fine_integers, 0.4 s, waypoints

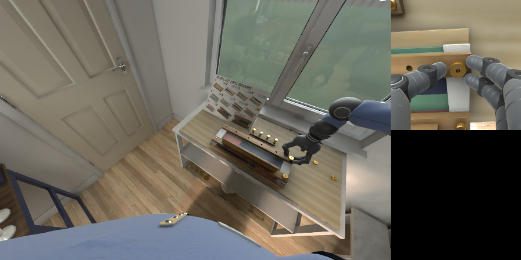R 621 -449 830, 0 0 -100, -51 -86 0, 27, tips 0 -25 176, 15 24 178, -15 24 178. Base. Camera 131 9 1516, 63 15 -76, 23 -97 -1
62144,-44872,83022,30303,-8216,22,2684,0,-2519,17649,1517,2428,17791,-1517,2402,17790,0,0,0

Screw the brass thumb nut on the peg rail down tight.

61814,-44863,83039,31178,4118,49,2667,0,-2442,17644,1517,2487,17832,-1517,2438,17783,-4,3,-1
